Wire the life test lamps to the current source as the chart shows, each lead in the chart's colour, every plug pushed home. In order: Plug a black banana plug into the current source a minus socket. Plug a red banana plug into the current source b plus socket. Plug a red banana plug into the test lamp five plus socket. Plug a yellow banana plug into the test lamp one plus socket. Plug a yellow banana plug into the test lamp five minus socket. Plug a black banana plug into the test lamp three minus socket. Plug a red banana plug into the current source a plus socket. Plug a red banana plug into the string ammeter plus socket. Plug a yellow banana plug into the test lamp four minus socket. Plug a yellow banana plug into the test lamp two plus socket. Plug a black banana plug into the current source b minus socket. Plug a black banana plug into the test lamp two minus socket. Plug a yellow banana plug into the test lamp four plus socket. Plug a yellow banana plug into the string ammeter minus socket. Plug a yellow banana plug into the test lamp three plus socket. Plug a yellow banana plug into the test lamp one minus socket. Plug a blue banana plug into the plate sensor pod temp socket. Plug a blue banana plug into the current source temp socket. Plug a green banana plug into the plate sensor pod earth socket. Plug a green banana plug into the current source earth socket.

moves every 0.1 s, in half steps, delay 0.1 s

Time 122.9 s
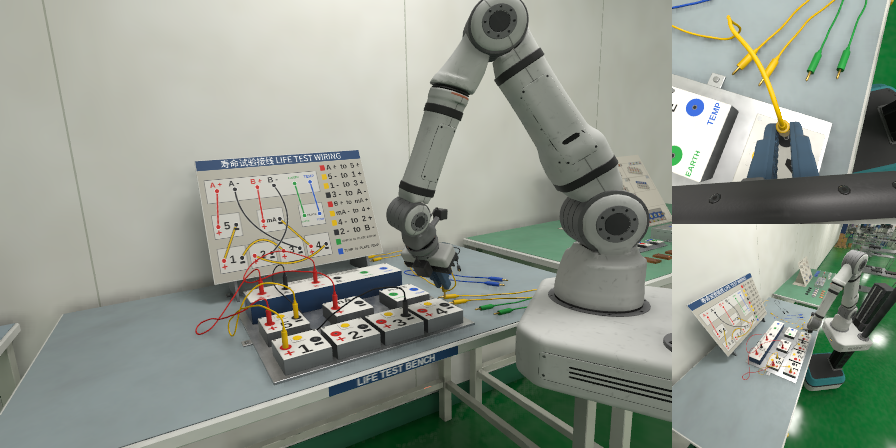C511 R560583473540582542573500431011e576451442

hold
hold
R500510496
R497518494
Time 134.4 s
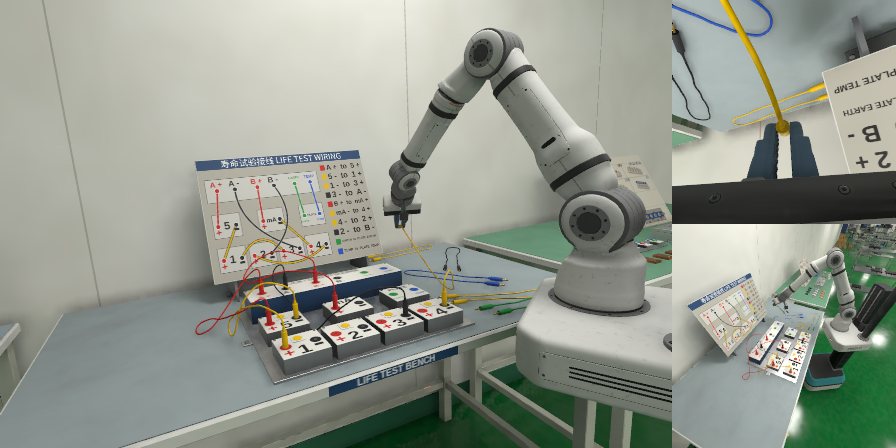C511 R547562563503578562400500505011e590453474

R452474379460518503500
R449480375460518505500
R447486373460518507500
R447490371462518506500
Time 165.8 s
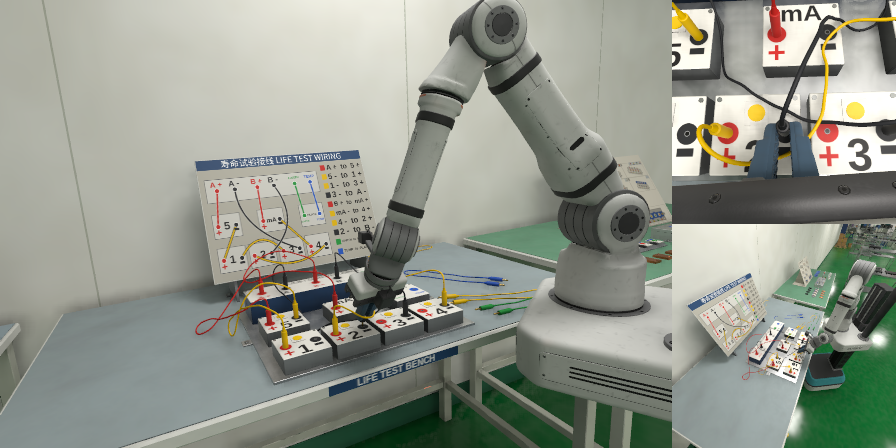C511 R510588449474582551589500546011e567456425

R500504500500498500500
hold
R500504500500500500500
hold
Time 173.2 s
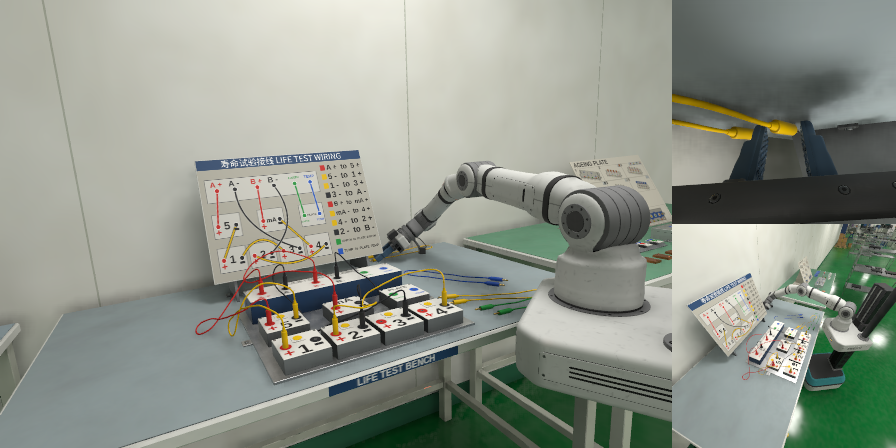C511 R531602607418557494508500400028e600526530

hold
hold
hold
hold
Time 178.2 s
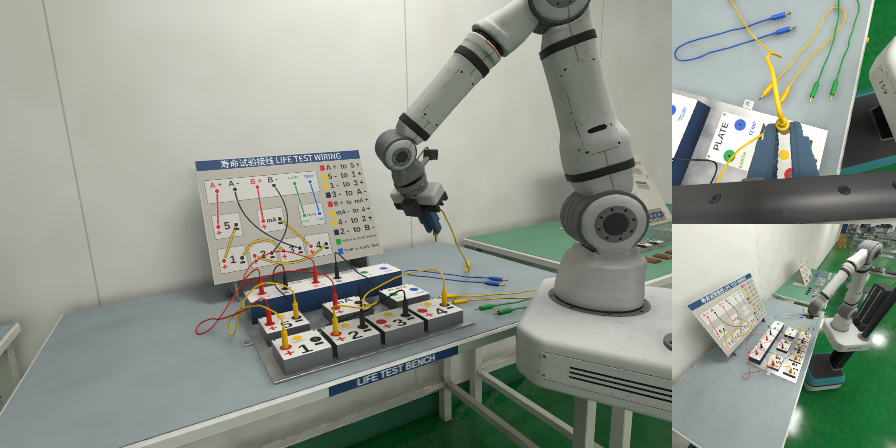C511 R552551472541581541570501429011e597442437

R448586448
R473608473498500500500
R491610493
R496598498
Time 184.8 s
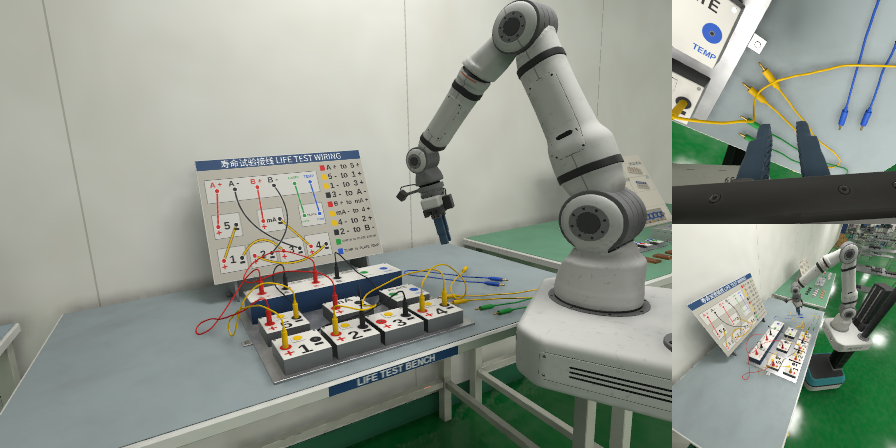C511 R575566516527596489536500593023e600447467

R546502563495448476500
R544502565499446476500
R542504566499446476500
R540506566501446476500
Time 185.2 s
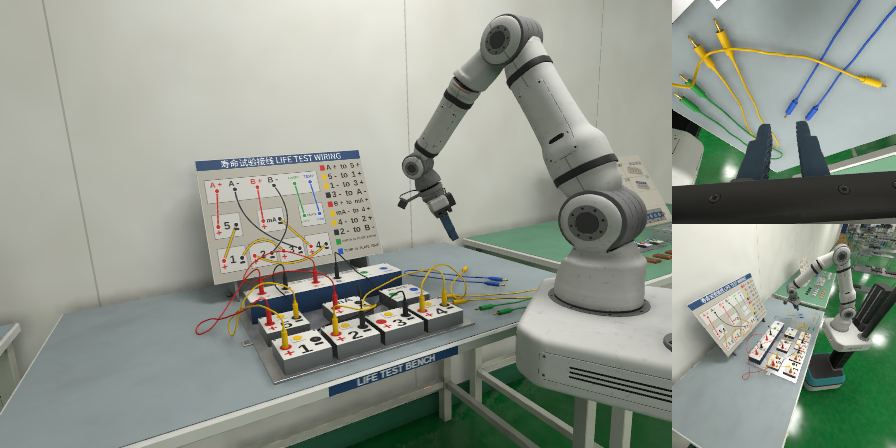C511 R583566527543590498504500600023e597450472

R540508564505446475500
R538508564507446475500
R535510562509446477500
R534512565512446479500
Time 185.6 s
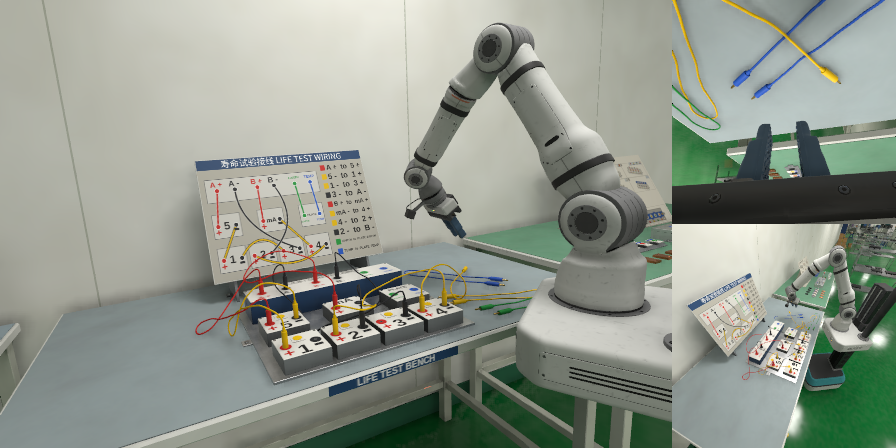C511 R590568540555582518468501595023e595452476

R533516563514444478500
R529520559516444480500
R525528558518446482500
R520540552518448484500
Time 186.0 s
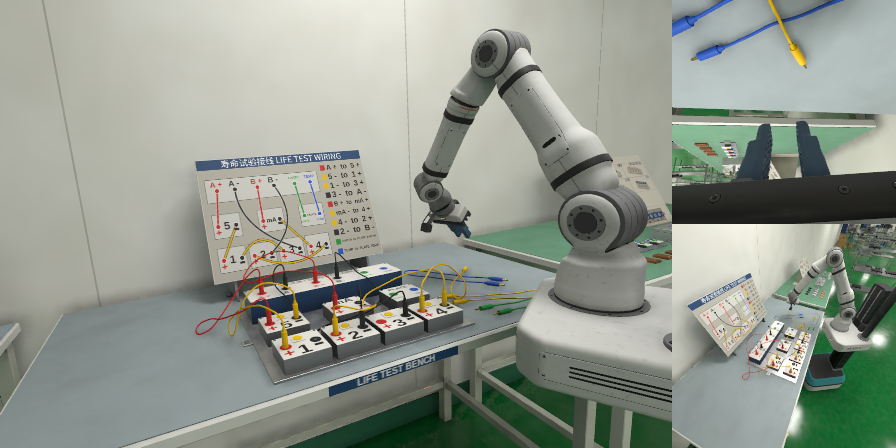C511 R598572555553569549432500573023e595455481

R517558546518448486500
R510570533515456490500
R502574518509472495500
R497558506506486499500
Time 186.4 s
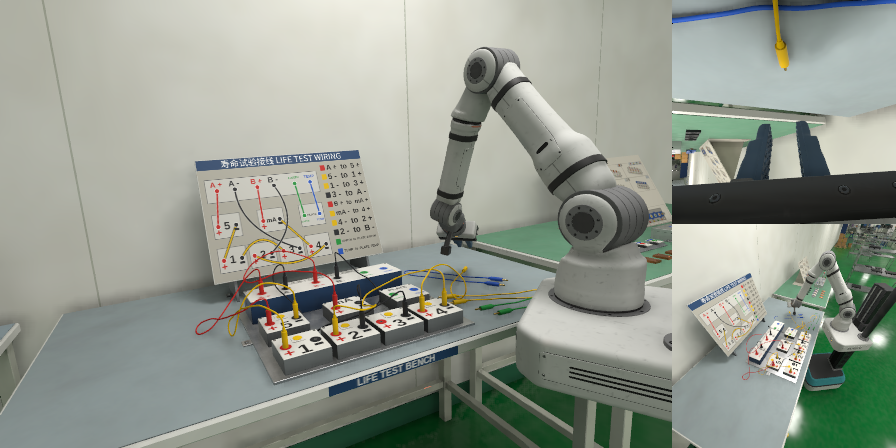C511 R600585562541559569414501551023e592463492

R498530500
hold
R502500498500500500500
hold
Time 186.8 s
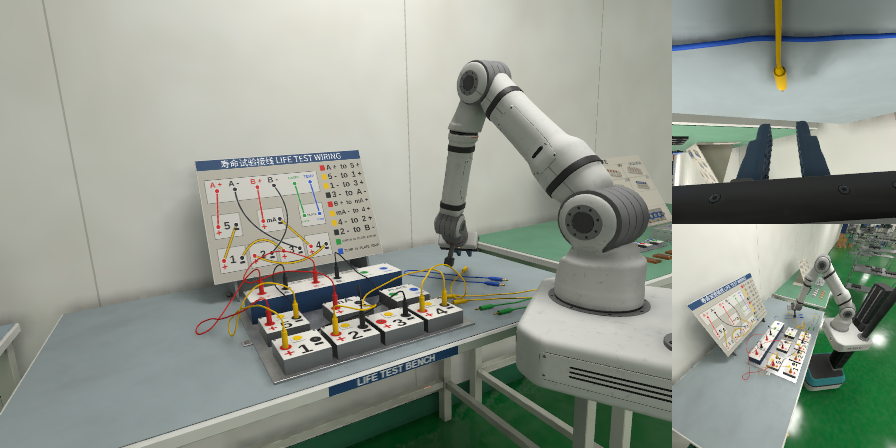C511 R600589562539558571413500549023e591466495

R498504500
R500516502502500500500
R500534502504500498500
R498548502504500498500
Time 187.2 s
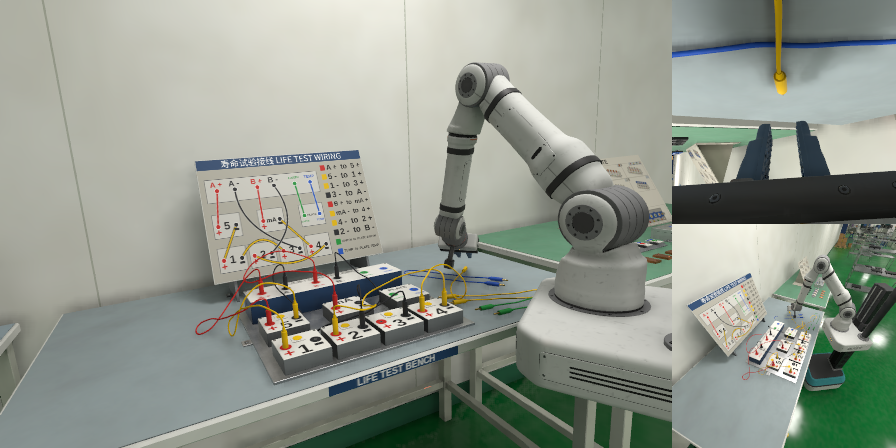C511 R600592562540557572413500549023e590469497

R498550502
R500542500
R502530500
R500516500
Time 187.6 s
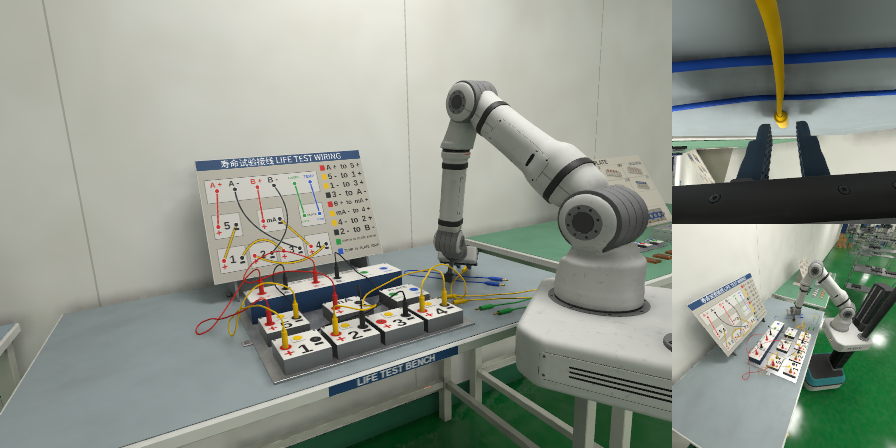C511 R600601563540556572413500549023e586477503

hold
hold
R500500498500500498477
hold
R500500500
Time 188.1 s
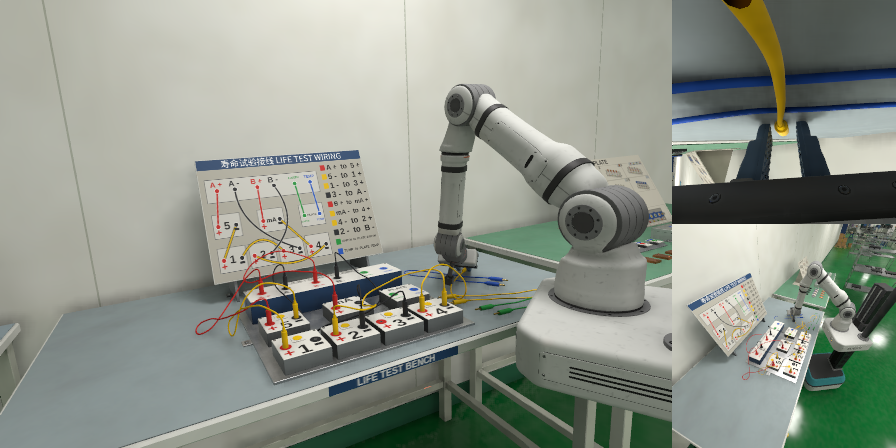C511 R600602563541556572413500549023e586478503

hold
hold
hold
hold
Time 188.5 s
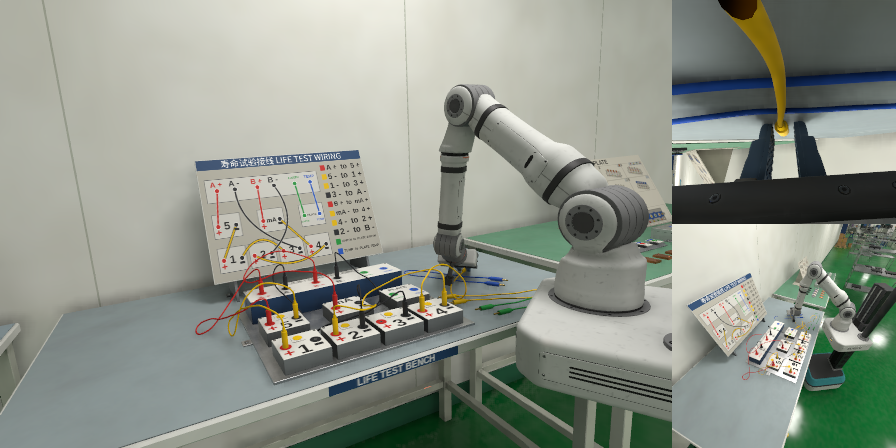C511 R600602563541556572413501549014e586478503

hold
hold
hold
R500474500
R500444498500500502500
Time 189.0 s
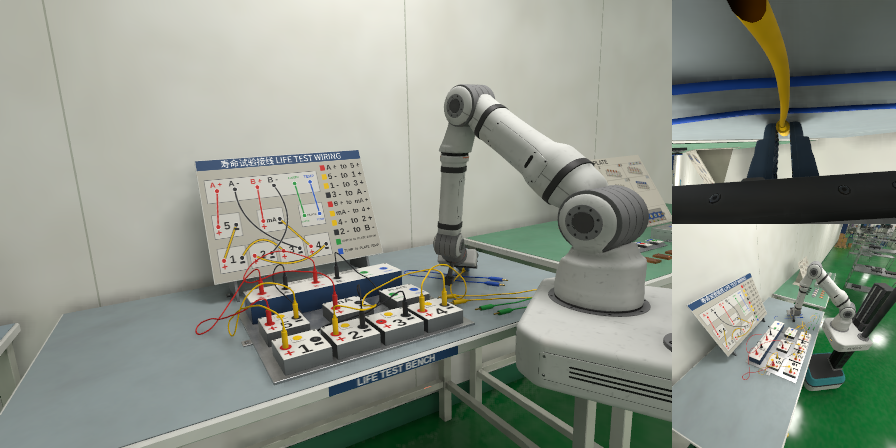C511 R600601563541556572413501549011e586477502

R498416496498500502500
R493402493496500502500
R484392488491500505500
R476386481485500508500
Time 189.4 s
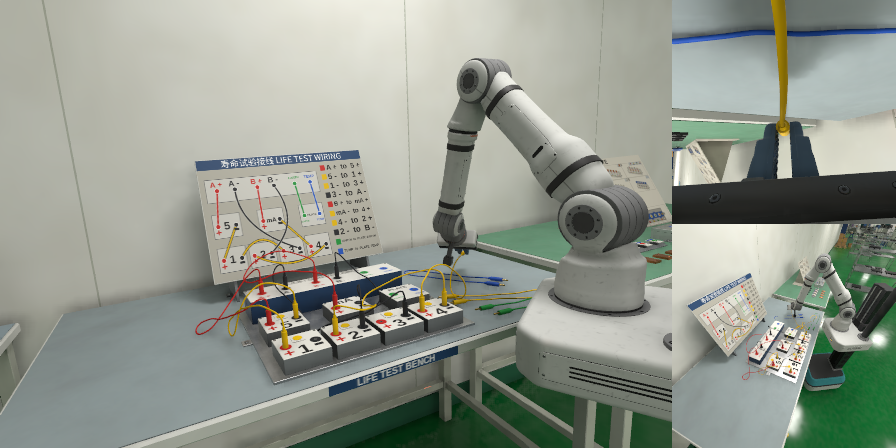C511 R599582561539559571413500549011e593461489

R462392468477500513500
R447404456472500515500
R429422444468500518500
R416438433464498520500
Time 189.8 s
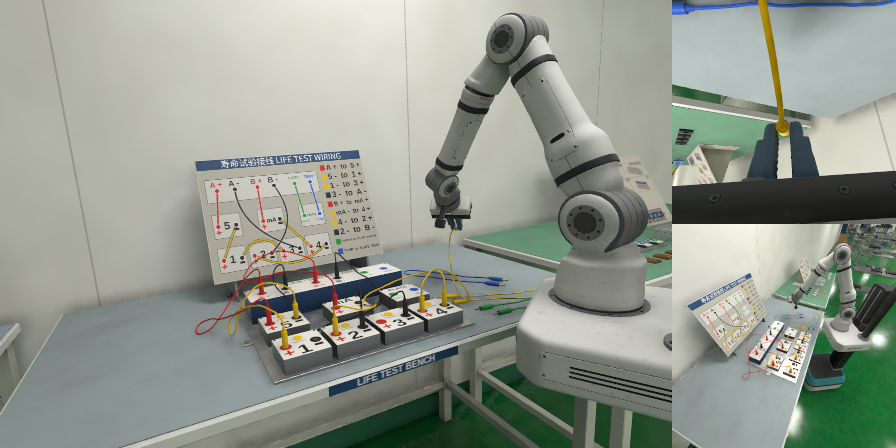C511 R589562553533574559412500548011e602447468

R407456426460498523500
R400466421458498523500
R396478418458498521500
R393484414458498521500
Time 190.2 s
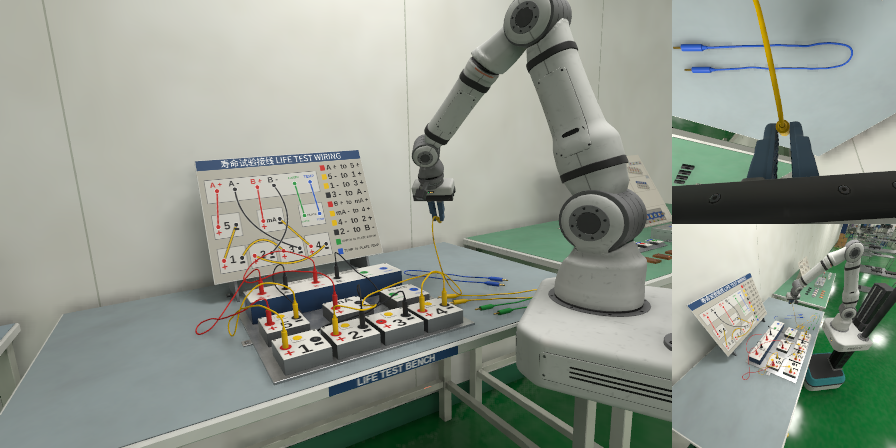C511 R572554539521589540412500547011e604443459

R395492412456500521500
R395494414456500523500
R393498414458500523500
R393500412458498521500
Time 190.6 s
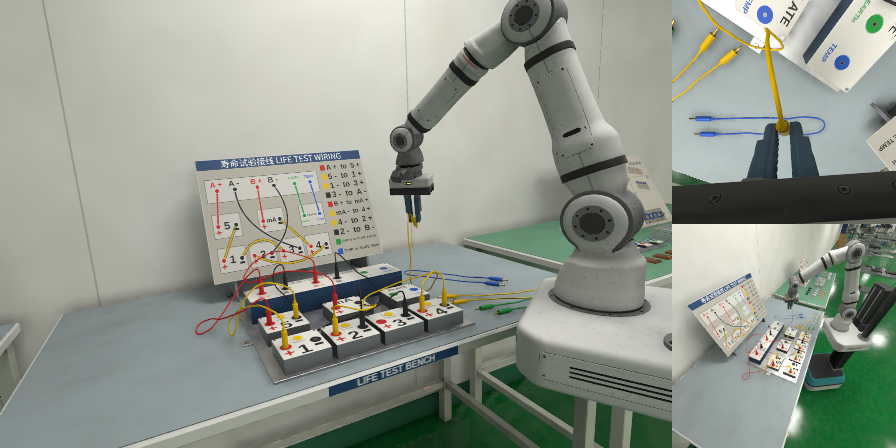C511 R548552520505599511411500546011e601444457

R393502410458498521500
R393504412456498521500
R395508412454500523500
R395514414452500524500
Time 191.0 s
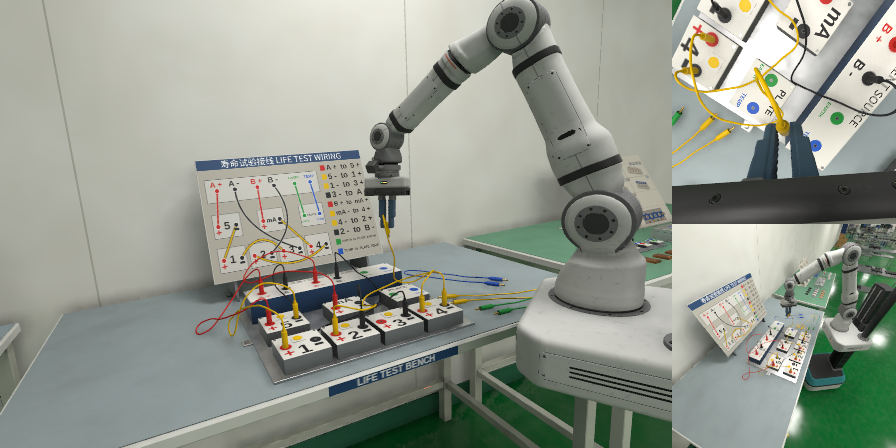C511 R529552504493599486411500545011e595446459

R397526413452500524500
R404542421452498524500
R431570442462498519500
R460596466473500511500
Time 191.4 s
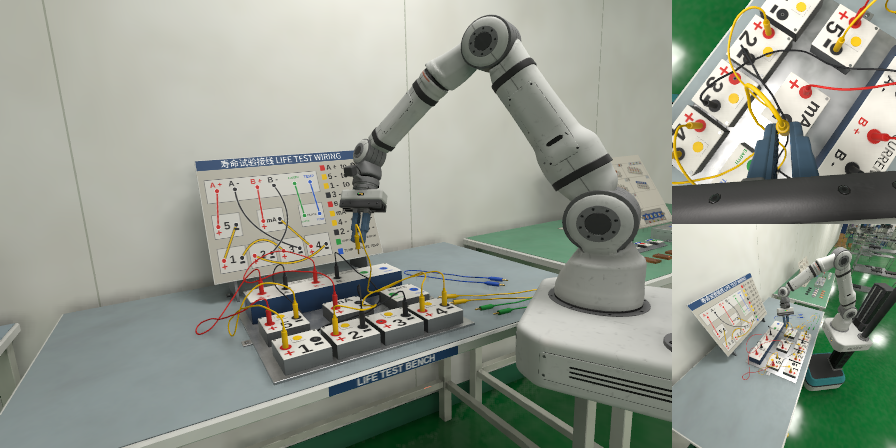C511 R508560486477586454410500543011e581454467

R484604484487502506500
R497596494
R504576500
R502556500
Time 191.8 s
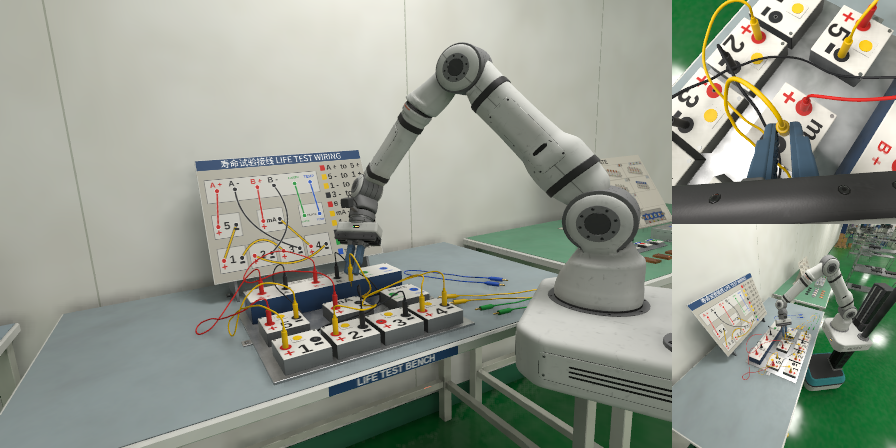C511 R506577484475582449410500544011e573462473

R500532500
hold
R502500500
hold
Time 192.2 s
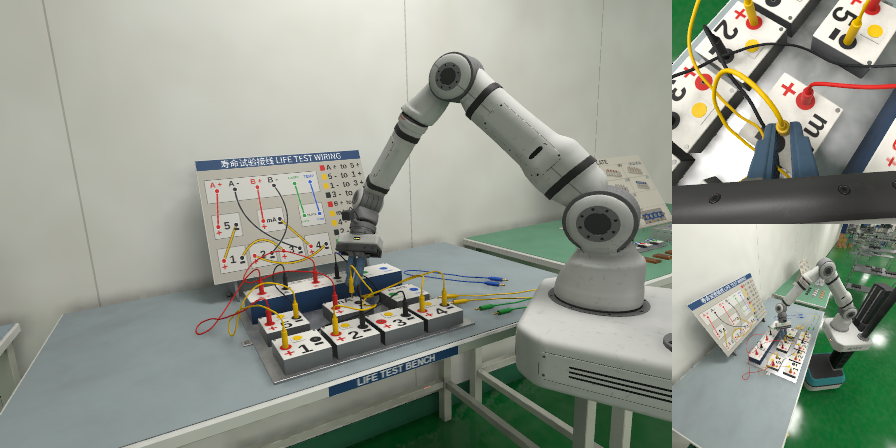C511 R506583484475582449410500544011e570465476

hold
R502506502
R506510503
R506514503498500500500
R508512503
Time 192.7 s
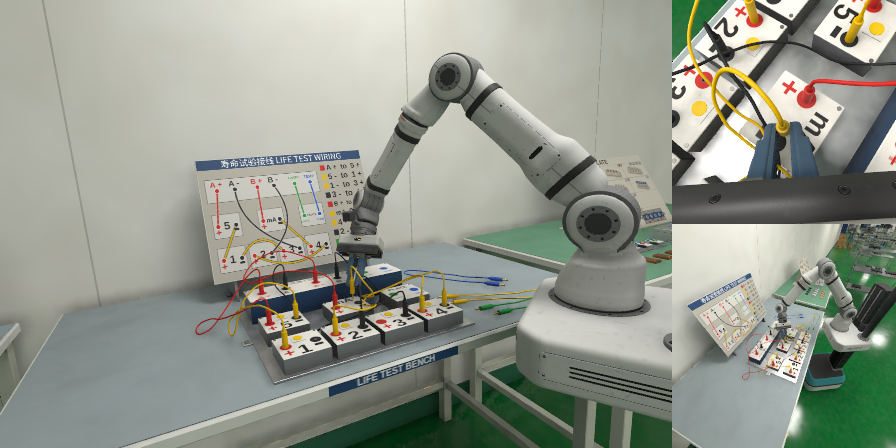C511 R507584485475582449410500544011e570466476

R516508502
R528504501
R534500498
R534500498
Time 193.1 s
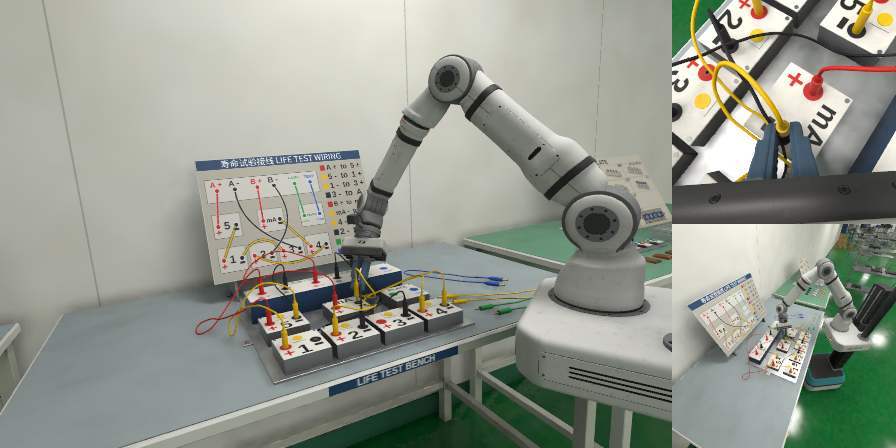C511 R511586485475582449410500544011e572465477

R534500500
R530500501
R508494499
R486488500
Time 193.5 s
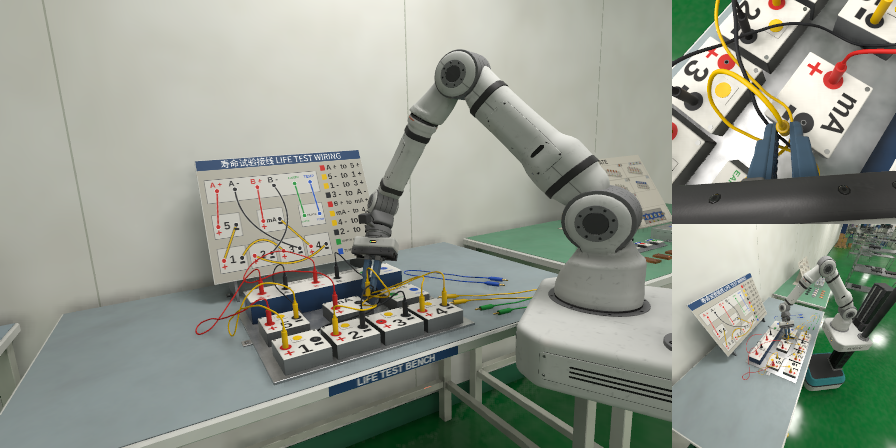C511 R517586485475582449410500544011e574464478

R474488499
R476492501
R478496501
R480496500
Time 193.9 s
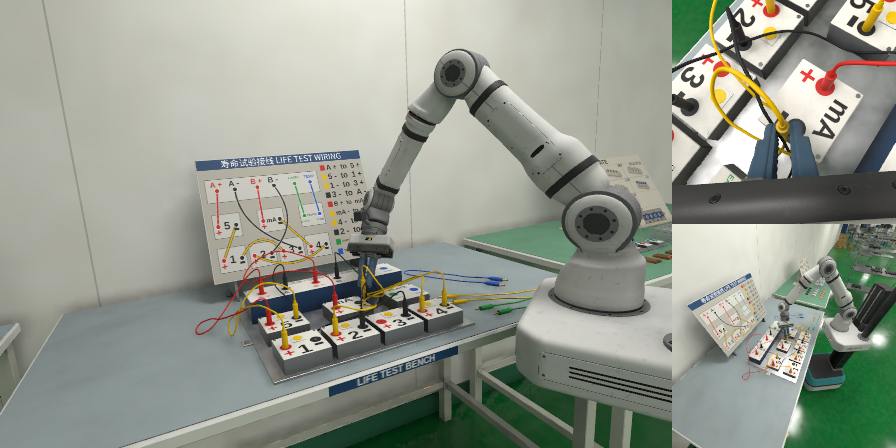C511 R513584485475582449410500544011e573464477

hold
R496498500
hold
hold
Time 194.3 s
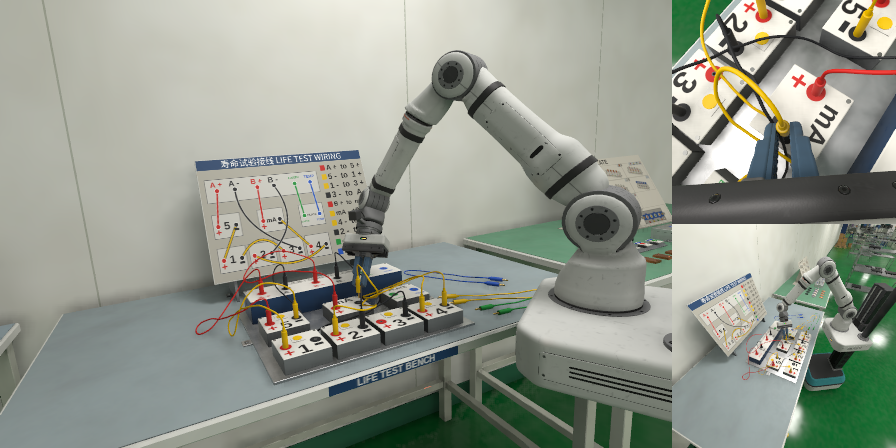C511 R510583485475582449410500544011e572464477

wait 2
R486502502
R474508505
R478512505
R492514503
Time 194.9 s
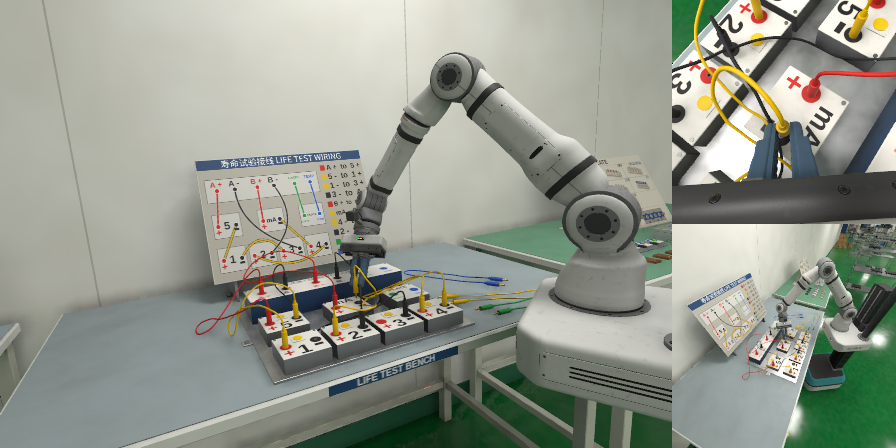C511 R507584486475582448410500544011e570467477

R506508499
R514504496
R518500496
R516498496
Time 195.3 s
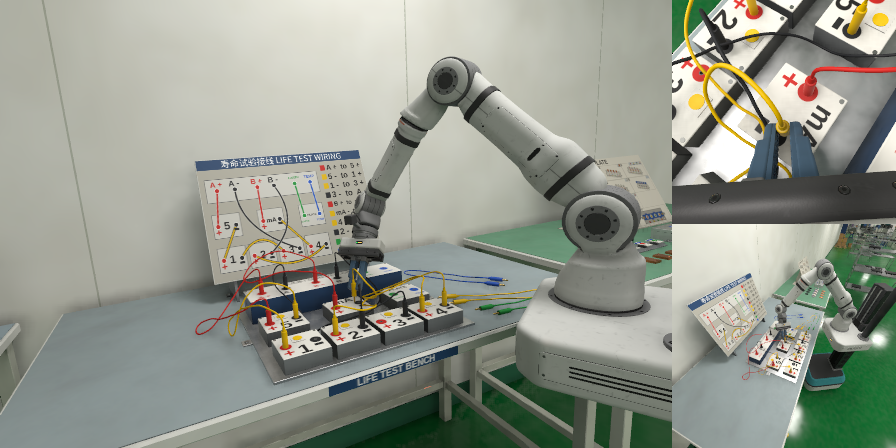C511 R508586486475582449410500544011e570467478

R510498499
R504500500
hold
hold
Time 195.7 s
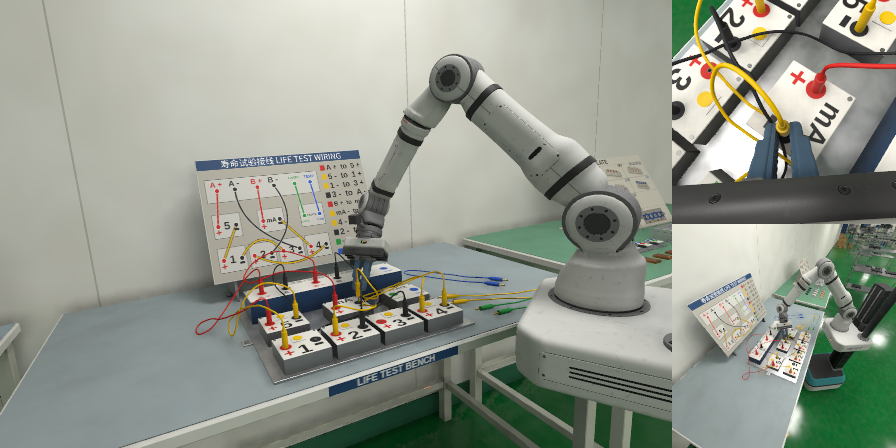C511 R510586485475582449410500544011e571466478

hold
R502502500498500502500
R502504500
R500508500
R500510500
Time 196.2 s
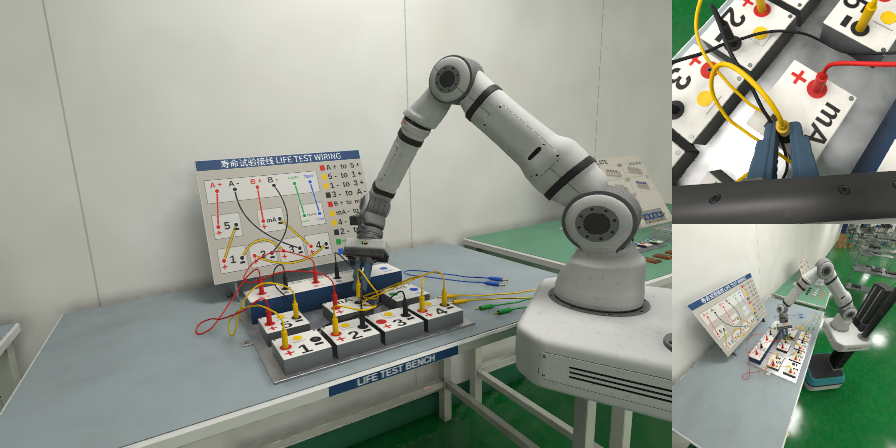C511 R510587485474581448410500544011e571466478

R500510500
hold
hold
hold
R500512498
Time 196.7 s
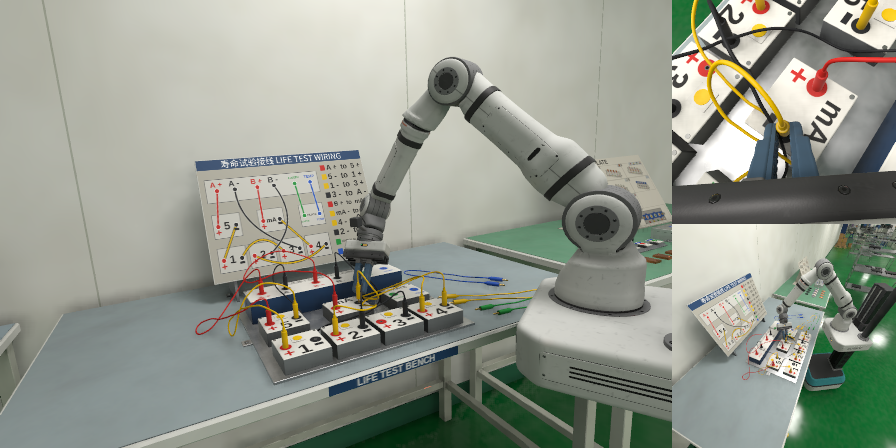C511 R510588485474581448410500544011e570467479

R500522498
R500526498
R500526498
R500524496
